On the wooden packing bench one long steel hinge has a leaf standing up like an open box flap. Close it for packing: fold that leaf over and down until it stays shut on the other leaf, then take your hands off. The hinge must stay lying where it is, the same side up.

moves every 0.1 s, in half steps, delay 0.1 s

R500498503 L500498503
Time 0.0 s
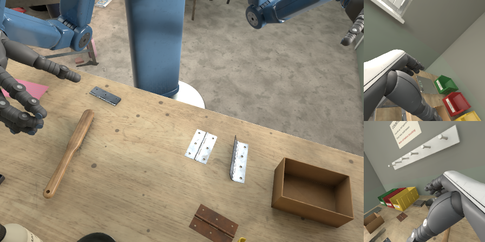C552 R441608345587545478491471405136t521485675i530648677m506649678r482650673l460647646e402659473 L630595387465524409407501536136t521515675i530352677m506351678r482350673l460353646e598658533

R506498502499498504500t500503501i500497501m500496500r500496500l500497501
R515498503500496510500t500507501i500493501m500493500r500493500l500495503
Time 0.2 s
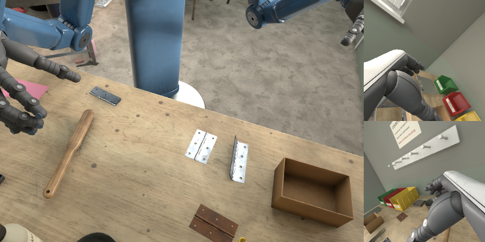C552 R441608345587545479491471405136t521485675i530648677m506649678r482649673l460647646e402659473 L630595387465524409407501536136t521515675i530352677m506351678r482350673l460353646e598658533

R525498503502494518500t500510501i500490501m500490500r500491500l500493504
R537498504503492527500t500510500i500490500m500490500r500490500
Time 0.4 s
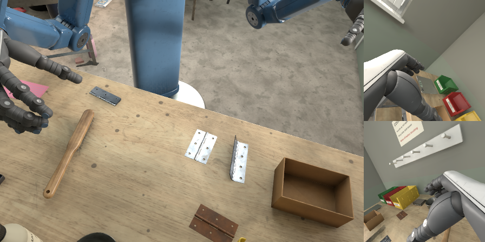C552 R443609345585549480494471404131t521490677i530642678m506643678r482644673l460643648e401658472 L630595387465524409407501536136t521515675i530352677m506351678r482350673l460353646e598658533

R545496502503488531500t500510500i500491500m500490500r500490500l501494503
R549498503503486534500t500510500i500491500m500490500r500490500l501494503
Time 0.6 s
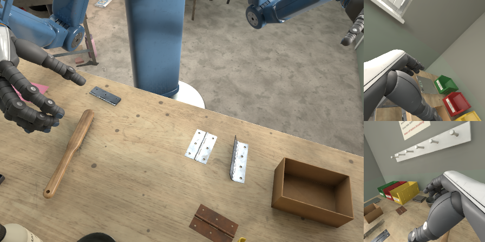C552 R447609346580558484501472404117t521497677i530635678m506637678r482637673l460639650e396656469 L630595387465524409407501536136t521515675i530352677m506351678r482350673l460353646e598658533

R550498501505486535500t500510500i500490500m500489500r500490500l500492503
R552498502504484537500t500510500i500490500m500489500r500489500l500492503
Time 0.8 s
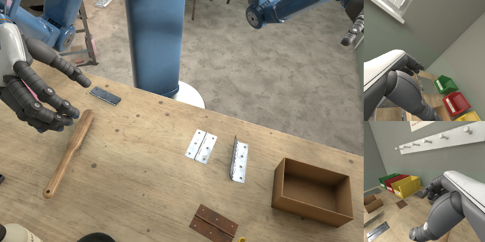C552 R452610346573567489509474404105t521504677i530629678m506630678r482630673l461634652e390653463 L630595387465524409407501536136t521515675i530352677m506351678r482350673l460353646e598658533

R555498502505482535500t500511500i500490500m500490500r500489500l500493502
R557500503503482534500t500511500i500490500m500490500r500490500l500492501e457452407
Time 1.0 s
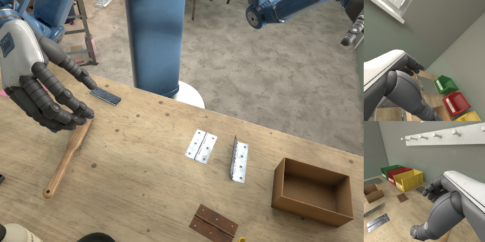C552 R457611346564576495518478404091t521510677i530622678m506622678r482623673l461629654e384649455 L630595387465524409407501536136t521515675i530352677m506351678r482350673l460353646e598658533

R557500503503482534500t500510500i500490500m500490500r500490500l500491501e466450406
R558500504504480532500t500510500i500489500m500489500r500490500l500491500
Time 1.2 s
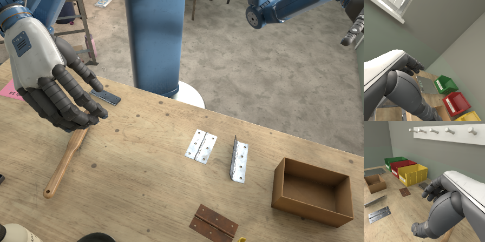C552 R462612346555584500527483405077t521517677i530615678m506616678r482616673l461623655e379644446 L630595387465524409407501536136t521515675i530352677m506351678r482350673l460353646e598658533

R559502502504478532500t500509500i500495500m500495500r500495500l500490500
R561504503503478531500t500502500i500495500m500495500r500495500l500491500
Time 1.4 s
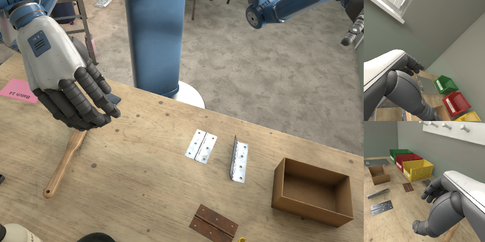C552 R468613347544590506536488407064t521523677i530609678m506609678r482610673l461616655e375638436 L630595387465524409407501536136t521515675i530352677m506351678r482350673l460353646e598658533

R564504503502478528500t500502500m500497500l500496500
R567506502502476528500t500500499m500499500l500497500
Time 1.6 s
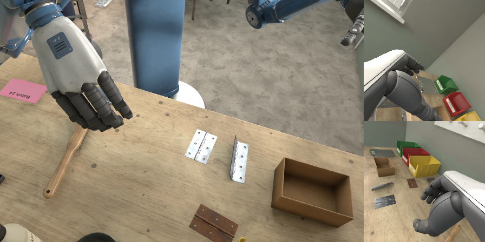C552 R473614347532594510544494410060t521525677i530607678m506607678r482608673l461610655e373631425 L630595387465524409407501536136t521515675i530352677m506351678r482350673l460353646e598658533

R568506504501474527500t500507499i500496499m500499499e535456400
R571508506500472524500t500502500i500499500m500499500
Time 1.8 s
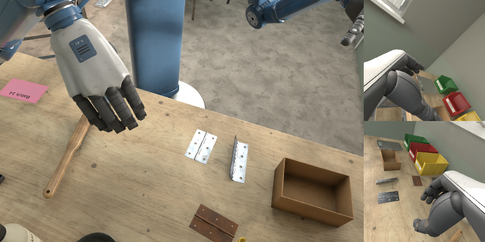C552 R479615347521597514552501415058t521527676i530605678m506606678r482606673l461609655e374624414 L630595387465524409407501536136t521515675i530352677m506351678r482350673l460353646e598658533

R576510507500470522500t500503500i500498500
R579510506497470522500t500498500i500502500
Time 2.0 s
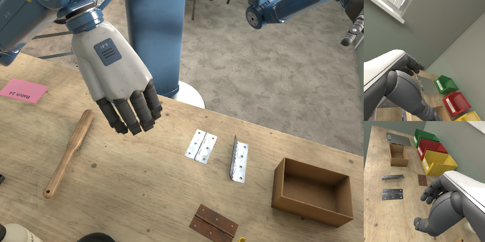C552 R486617348510598516560506420054t521529676i530604678m506605678r482606673l461609655e379620404 L630595387465524409407501536136t521515675i530352677m506351678r482350673l460353646e598658533

R582512508495468518500t500498500
R585514511491466516500
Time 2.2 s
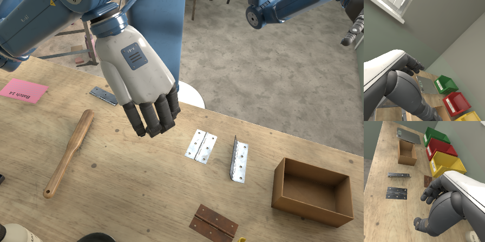C552 R493618348500599515568511427055t521529676i530604678m506605678r482606673l461609655e385618396 L630595387465524409407501536136t521515675i530352677m506351678r482350673l460353646e598658533

R584516512486466512500
R584516512484466509500
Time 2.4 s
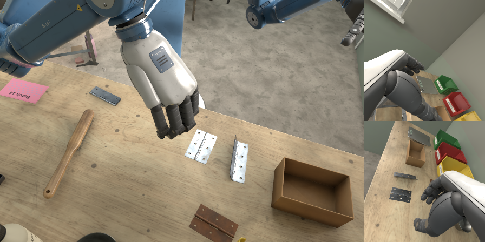C552 R501620348492599512576514436056t521528676i530605678m506605678r482606673l461609655e393617390 L630595387465524409407501536136t521515675i530352677m506351678r482350673l460353646e598658533

R581518513481468506500
R581520513479468505500
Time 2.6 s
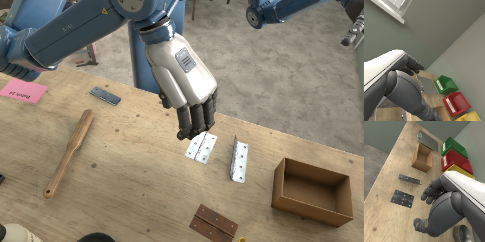C552 R509622349487599505582514445056t521528676i530605678m506605678r482606673l461609655e400617386 L630595387465524409407501536136t521515675i530352677m506351678r482350673l460353646e598658533

R579522513476468503500
R576522514473470501500
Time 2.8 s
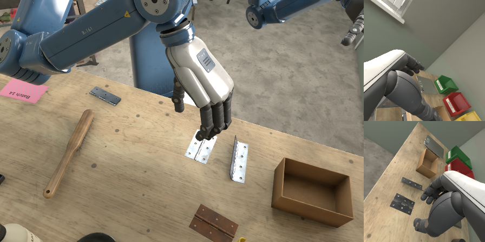C552 R517625350484599496588512453056t521528676i530605678m506605678r482606673l461609655e406617383 L630595388465524409407501536136t521515675i530352677m506351678r482350673l460353646e598658533

R572524516471472499500
R569524516470474498500
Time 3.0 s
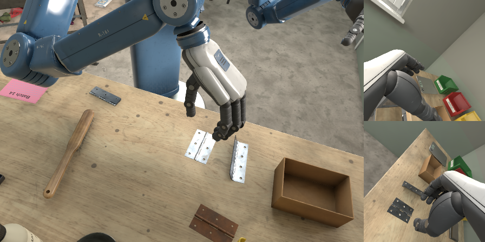C552 R525627350484597485592509462056t521528676i530605678m506605678r482606673l461609655e411618382 L630595387465524409407501536136t521515675i530352677m506351678r482350673l460353646e598658533

R563524515471476497500
R555522512473480496500
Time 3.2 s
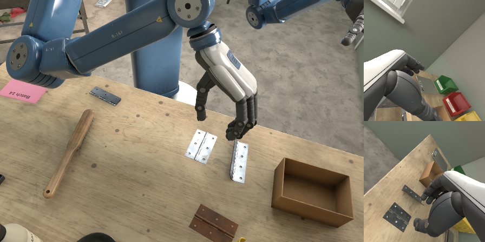C552 R532630351485595473595506469056t521528676i530605678m506605678r482606673l461609655e414620382 L630595388465524409407501536136t521515675i530352677m506351678r482350673l460353646e598658533

R544518511478486497500
R533514508482490497500
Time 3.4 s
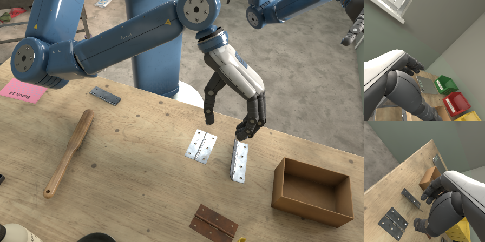C552 R537632351487592464597503475056t521528676i530605678m506605678r482606673l461609655e416621383 L630595388465524409407501536136t521515675i530352677m506351678r482350673l460353646e598658533

R520508506490492498500
hold
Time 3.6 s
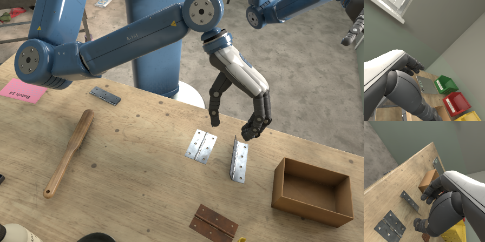C552 R540634351489590458597502478056t521528676i530605678m506605678r482606673l461609655e418622384 L630595388465524409407501536136t521515675i530352677m506351678r482350673l460353646e598658534

hold
hold
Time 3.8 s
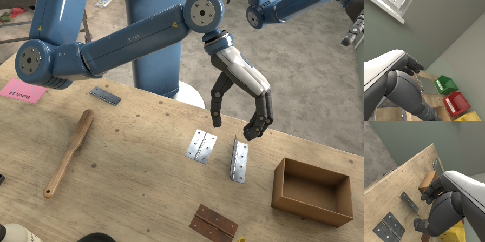C552 R541634351489590457598501479056t521528676i530605678m506605678r482606673l461609655e418623384 L630595388465524409407501536136t521515675i530352677m506351678r482350673l460353646e598658534

hold
hold
R499496502
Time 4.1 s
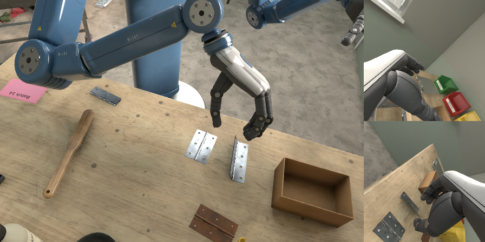C552 R541634351490590457598501479056t521528676i530605678m506605678r482606673l461609655e418623384 L630595388465524409407501536136t521515675i530352677m506351678r482350673l460353646e598658534

hold
hold
hold
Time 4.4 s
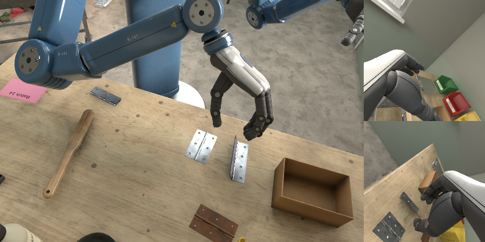C552 R541634351490590458598501479056t521528676i530605678m506605678r482606673l461609655e418623384 L630595388465524409407501536136t521515675i530352677m506351678r482350673l460353646e598658534

R500512503501500496500t500501500i500498500m500498500r500498500l500498500
R505526503503500492500t500505500i500495500m500494500r500494500l500495500
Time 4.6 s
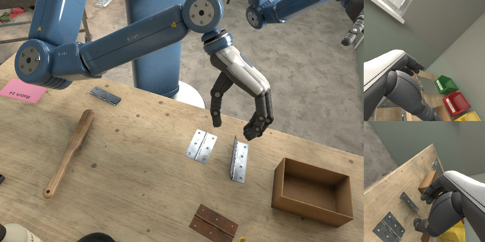C552 R541634351490590458598501479056t521528676i530605678m506605678r482606673l461609655e418623384 L630595388465524409407501536136t521515675i530352677m506351678r482350673l460353646e598658534

R508540503504500491500t500508500i500492500m500491500r500491500l500492500
R509544501504500488500t500510500i500490500m500490500r500490500l500490500
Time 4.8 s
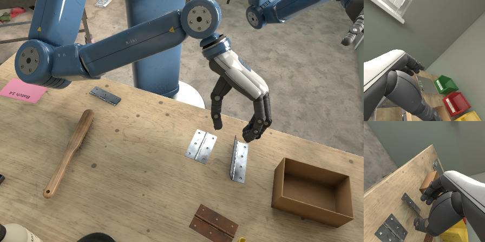C552 R542637352493591459598498479049t521531676i530602678m506601678r482602673l461605655e416624386 L630595388465524409407501536136t521515675i530352677m506351678r482350673l460353646e598658534

R509548501504498488500t500509501i500490500m500490500r500490500l500489500
R510546500502498487500t500509501i500489500m500490500r500490500l500489500
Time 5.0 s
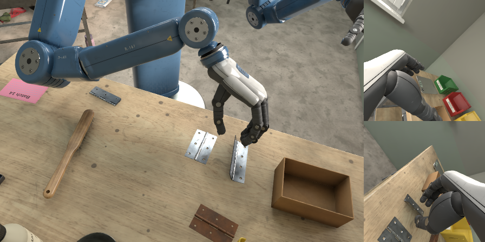C552 R543643352497592460598494479036t521537676i530595678m506594678r482595673l461598655e415627388 L630595388465524409407501536136t521515675i530352677m506351678r482350673l460353646e598658534

R510540500504498488500t500509500i500495500m500495500r500495500l500495500
R509536501502500490500t500504500i500495500m500496500r500496500l500496500
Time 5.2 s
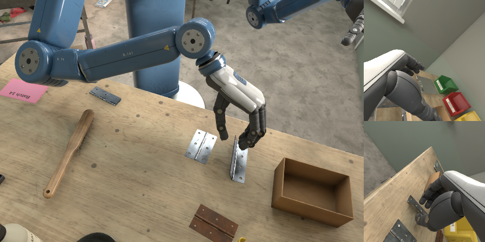C552 R545648352501592461597491479024t522543677i530588678m506588678r482589673l461591655e413629391 L630595388465524409407501536136t521515675i530352677m506351678r482350673l460353646e598658534

R508526499501500491500t500500499i500499500m500499500
R506520499502500494500t500503499i500497500m500498500r500494500l500494500
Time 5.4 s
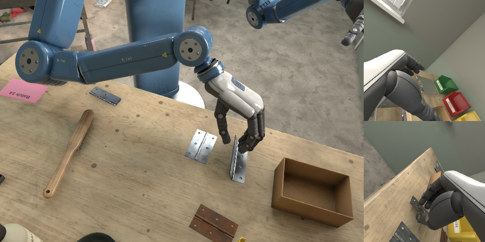C552 R546651352503593462597488479019t522546677i530586678m506586678r482587673l460589655e411631394 L630595388465524409407501536136t521515675i530352677m506351678r482350673l460353646e598658534

R503510500501498496500t500501500r500498500l500498500
R500508503501498496500t500503501i500495500m500495500r500496500l501496500
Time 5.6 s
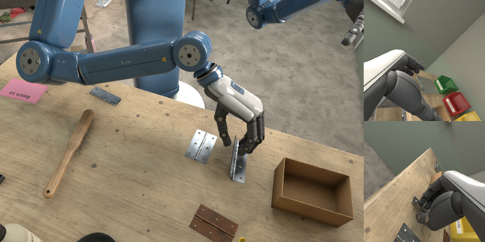C552 R547653351505593463597486479017t522547676i530585678m506585678r482584673l460586655e411632395 L630595388465524409407501536136t521515675i530352677m506351678r482350673l460353646e598658533

Rt500503501i500495500m500495500r500495500l501494500
Rt500505500i500495500m500495500r500495500
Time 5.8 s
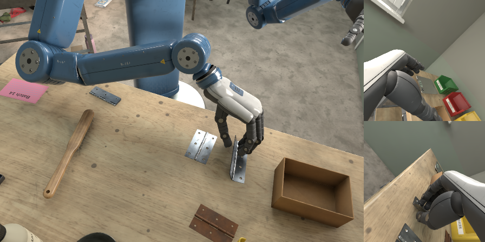C552 R547654351507593463597485480014t522548677i530582678m506582678r482583673l461584655e410632396 L630595388465524409407501536136t521515675i530352677m506351678r482350673l460353646e598658533

Rt500506500i500494500m500495500r500494500l500494500
Rt499506500i500494500m500495500r500494500
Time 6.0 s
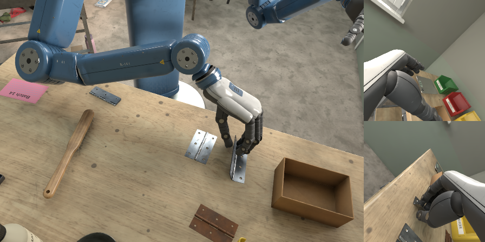C552 R547654351507593463597485480007t522551677i530579678m506579678r482579673l461580655e410632396 L630595388465524409407501536136t521515675i530352677m506351678r482350673l460353646e598658533

Rt499505500i500495500m500495500
Rt500502499i500498499m500499499l500499500
